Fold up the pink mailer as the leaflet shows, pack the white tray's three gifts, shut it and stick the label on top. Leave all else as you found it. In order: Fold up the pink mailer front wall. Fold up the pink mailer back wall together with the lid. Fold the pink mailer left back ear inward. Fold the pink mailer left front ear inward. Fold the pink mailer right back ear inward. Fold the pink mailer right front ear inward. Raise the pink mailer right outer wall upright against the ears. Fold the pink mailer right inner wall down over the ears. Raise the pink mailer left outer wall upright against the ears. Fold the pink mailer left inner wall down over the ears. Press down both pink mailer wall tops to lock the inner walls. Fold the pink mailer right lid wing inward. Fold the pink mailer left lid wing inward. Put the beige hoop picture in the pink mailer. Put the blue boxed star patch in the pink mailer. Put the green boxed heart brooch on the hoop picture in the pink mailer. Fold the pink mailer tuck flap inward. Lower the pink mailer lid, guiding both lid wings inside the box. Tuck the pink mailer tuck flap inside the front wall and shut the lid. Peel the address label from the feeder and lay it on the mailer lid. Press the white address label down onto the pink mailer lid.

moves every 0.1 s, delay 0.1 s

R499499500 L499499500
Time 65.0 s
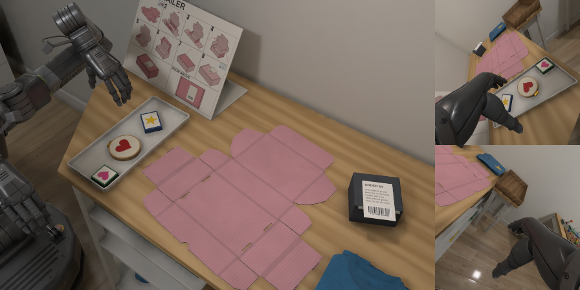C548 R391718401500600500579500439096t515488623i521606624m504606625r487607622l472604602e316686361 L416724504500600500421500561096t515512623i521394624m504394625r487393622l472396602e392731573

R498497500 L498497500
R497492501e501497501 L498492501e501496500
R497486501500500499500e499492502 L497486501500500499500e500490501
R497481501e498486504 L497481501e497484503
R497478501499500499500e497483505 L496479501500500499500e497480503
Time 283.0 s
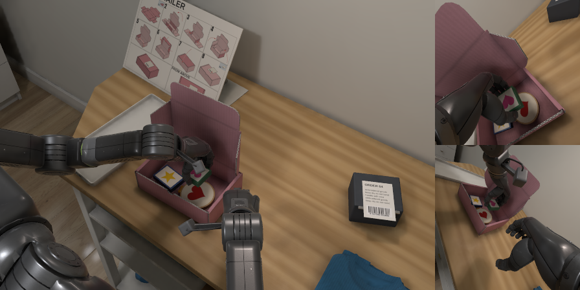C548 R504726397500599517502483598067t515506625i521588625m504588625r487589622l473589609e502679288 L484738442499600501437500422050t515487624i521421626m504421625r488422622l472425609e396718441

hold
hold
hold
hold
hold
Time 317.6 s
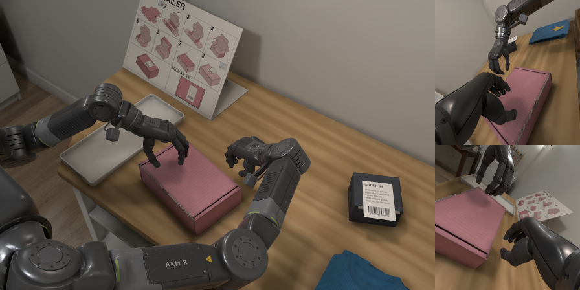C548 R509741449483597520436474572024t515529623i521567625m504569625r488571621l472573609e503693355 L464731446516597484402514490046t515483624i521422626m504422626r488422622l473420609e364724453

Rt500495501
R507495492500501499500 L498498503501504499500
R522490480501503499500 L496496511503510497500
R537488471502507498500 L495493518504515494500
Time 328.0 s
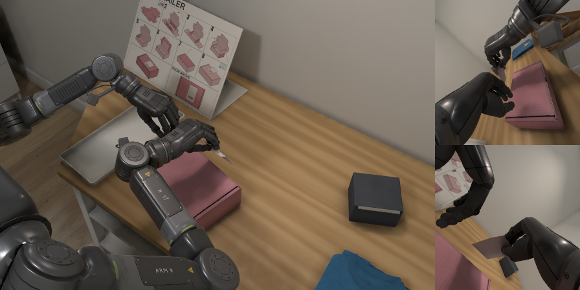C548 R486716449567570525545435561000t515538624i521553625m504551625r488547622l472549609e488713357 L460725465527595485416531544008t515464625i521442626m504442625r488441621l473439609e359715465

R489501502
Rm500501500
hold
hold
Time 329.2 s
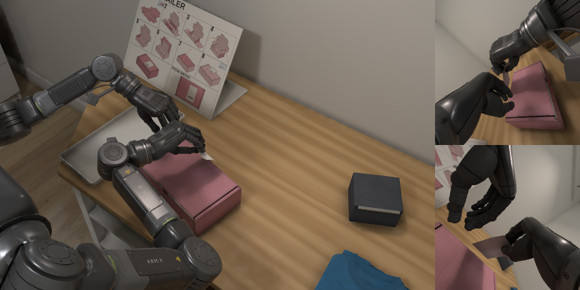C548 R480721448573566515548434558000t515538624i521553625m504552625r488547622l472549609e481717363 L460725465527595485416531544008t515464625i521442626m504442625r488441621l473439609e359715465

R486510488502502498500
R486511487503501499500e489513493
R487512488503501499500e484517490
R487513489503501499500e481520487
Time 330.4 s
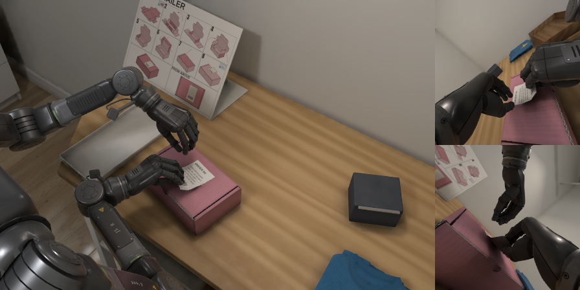C548 R469738438577560520545425549000t514538624i521553625m504552625r488547622l472549609e466732352 L477733453526595484418531549008t515464625i521442626m504442625r488441621l473439609e373716460

R499501499 L526517477500501499500
Rt501500500 L518516481
L511513485
L505506492
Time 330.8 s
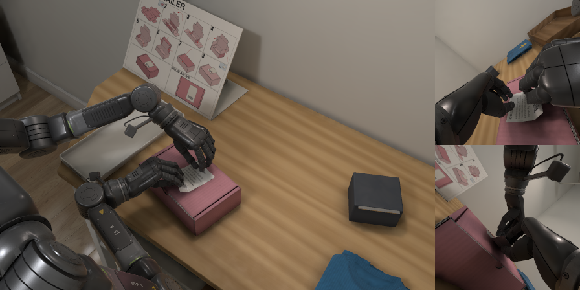C548 R469738438577560520545425549000t515538624i521553625m504552625r488547622l472549609e466732351 L484739446527595484419531549008t515464625i521442626m504442625r488441621l473439609e379718455

hold
hold
hold
hold
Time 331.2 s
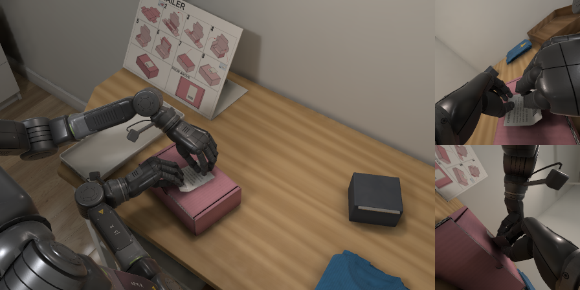C548 R469738438577560520545425549000t515538624i521553625m504552625r488547622l472549609e466732351 L484739446527595484419531549008t515464625i521442626m504442625r488441621l473439609e380718454

R500500499
R501500498
hold
L500500499
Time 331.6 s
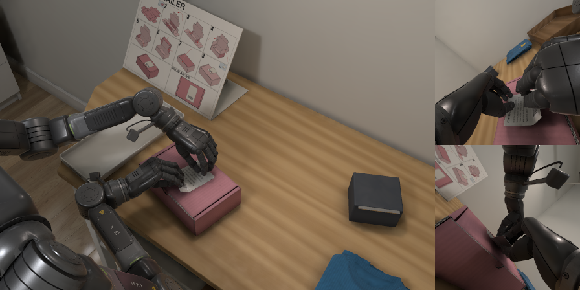C548 R469738438577560520545425549000t516538624i521553625m504552625r488547622l472549609e466732351 L484739446527595484419531549008t515464625i521442626m504442625r488441621l473439609e380718454

hold
hold
hold
Rt499499500i500501500m500501500r500502500l500502500 L500504499
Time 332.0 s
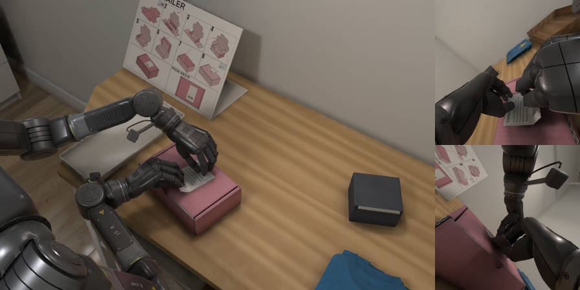C548 R469738438577560520545425549000t516538624i521553625m504552625r488547622l472549609e466732351 L484739446527595484419531549008t515464625i521442626m504442625r488441621l473439609e380718454

R500498499t499495500i500506500m500506500r500508500l499507501 L500509499
R500497499t499492500i500510500m500510500r500517502l499513501 L499511499
R500496500t499492500i500510500m500510500r500512500l500512500 L499510499
R500497500t499494500r500509499
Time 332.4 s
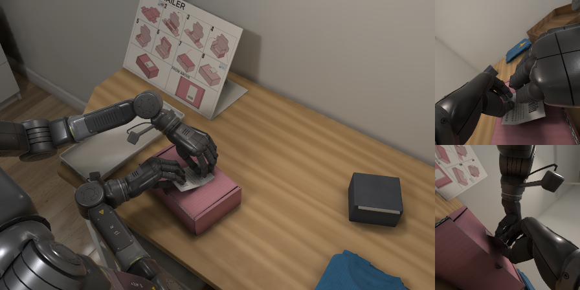C548 R469738438577560520545425549015t516532624i521562625m504561625r487561623l471561610e466732351 L484741446527595484419532549005t516462624i521442626m504442625r488441621l473439609e379719454

R499497499t499496500l501506499 Lt499504501
R497497497t499497500 L501508498
R495498495t500499500 Lt499506502
R494500494t500501500 Lt499507502
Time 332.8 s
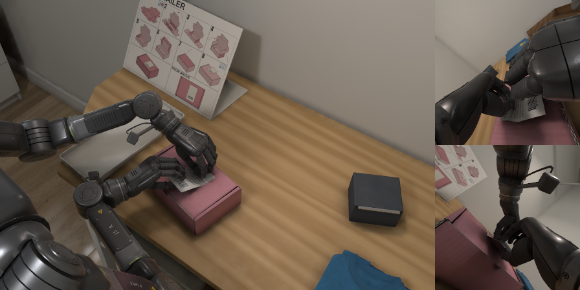C548 R468737437577560520545425549021t515528624i521564625m504564625r487565621l472567609e466732351 L484741446527595484419532549004t516461623i521442626m504442625r488441621l473439609e379719454

R494500493e492505494 Lt498508502
R494500493e489506493 Lt498509502
R494499492501500501500e490506491 Lt498509502
R497496486502497503500e500504483 Lt498510502
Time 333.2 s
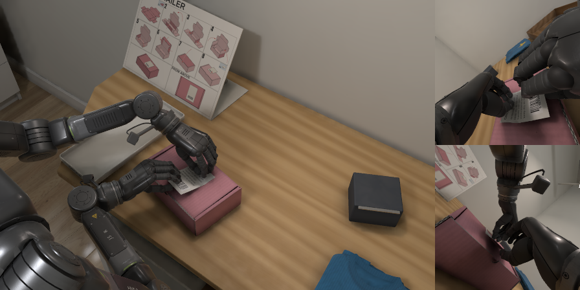C548 R465737434577561521546425548020t515529624i521564625m504564625r487565621l472567609e462734348 L484741446527595484419532549005t515462623i521442626m504442625r488441621l473439609e379719454

R503493478503494505500e506505469
R513495475505491508500e513502456 Lt498510503
R521498475506489510500 Lt498511503
R525500476507488512500
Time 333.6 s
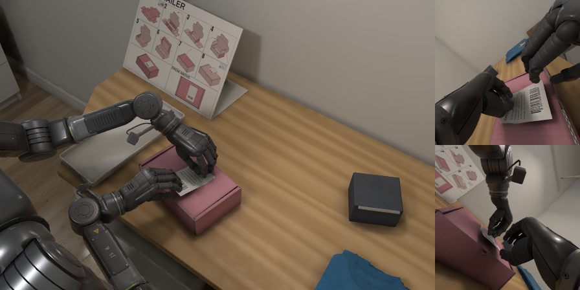C548 R470735424565567535548428550020t515529624i521564625m504564625r487565621l472567609e468734332 L484741445527595484419532549006t515462624i521442626m504442625r488441621l473439609e380719454

R527501476507488512500 L500507500t499512503
R533500477506488510500 L500499500501501502500t499512502
R539498479504488508500e542459449 L499491500502502503500
R546495482502488506500 L496490500505504506500t499511502
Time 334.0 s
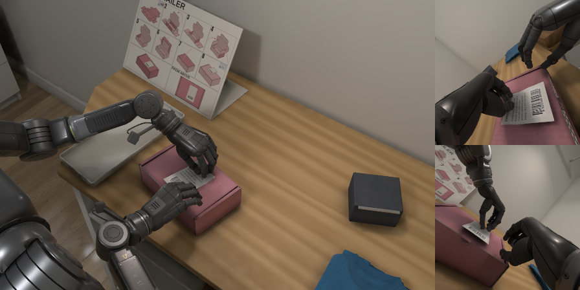C548 R481736417550572548549430552020t515529624i521564625m504564625r487565621l472567609e483723311 L484740445525596485419529550014t514470626i521442626m504442625r488441621l473439609e380718454

R549493485500489503500 L493494500509507509500t500501500
R551493486499490501500 L491502500512509512500t501493499
R550493487499491501500 L491506500512509512500t501491498
R542494489499492501500 L493509500507505508500
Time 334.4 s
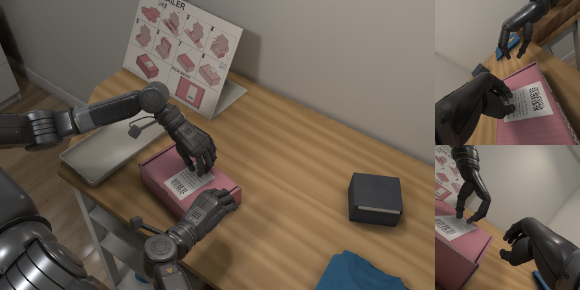C548 R503733411539574555543433560020t515529624i521564625m504564625r487565621l472567609e495703296 L480741446508600498423507563010t515467625i521442626m504442625r488441621l473439609e385712458

R530495492499494500500 L497510501502502504500
R515497496 L499507502496500506500
R504498499500499500500 L500505502491500511500
L502503503488500514500
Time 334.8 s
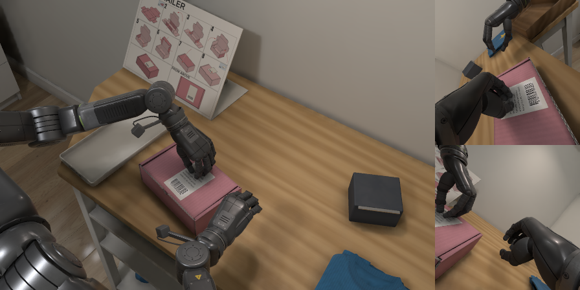C548 R509732409537574556541433562020t515529624i521564625m504564625r487565621l472567609e498695292 L480742446500600494422504563008t514464624i521442626m504442625r488441621l473439609e389709458

R500500501 L502501502488500514500t501500501
L499495501492500509500
L494489497
L480488485m500498501r500500501
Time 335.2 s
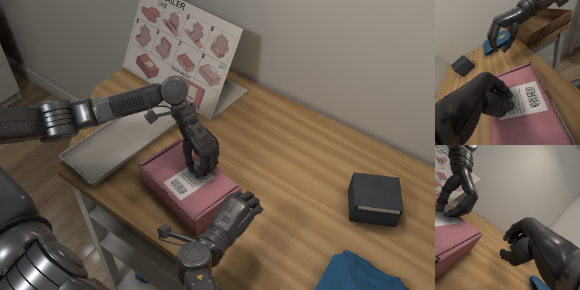C548 R510733410536574556541433562020t515529624i521564625m504564625r487565621l472567609e498695292 L479739445487598482422501563008t515464625i521442626m504442625r488441621l473439609e395705457

L467491474m500499500
L470501476
L482507485
L493512495m500501500
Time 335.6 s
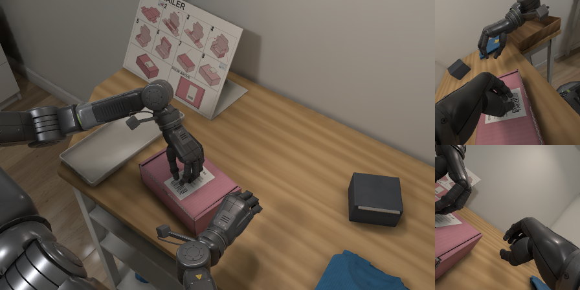C548 R509732410536574556541433562020t515529624i521564625m504564625r487565621l472567609e498695292 L470740437487598483422501563008t515464625i521442626m504441625r488442622l473439609e385712458

L498512499500500499500
L499508500504500495500
L496506500509500490500
L495506500512500487500m500498501r499497501
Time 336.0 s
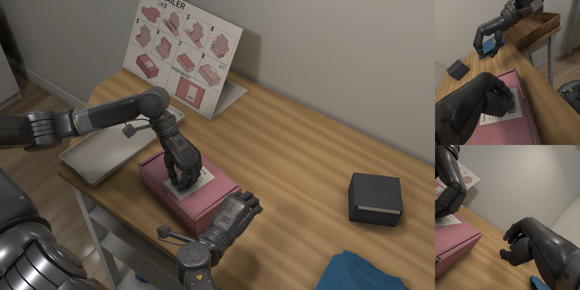C548 R509732409536574556541433562020t515529624i521564625m504564625r487565621l472567609e498695292 L469742436497599490422504563006t515463625i521442626m504443625r488442622l473439609e381715457

L496504500511500487500
L497497500507500492500t499502500m500498501
L499490500
L500489501501500499500t499503500m500501500r500501500
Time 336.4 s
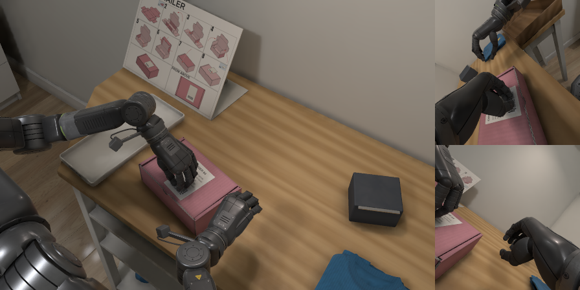C548 R509733410536574556541433562020t515529624i521564625m504564625r487565621l472567609e498695292 L469741436506600499423505563008t515464624i521442626m504441626r487441622l473439609e376717458

Lt500501500m500501500
hold
Lt500499500
L499499500
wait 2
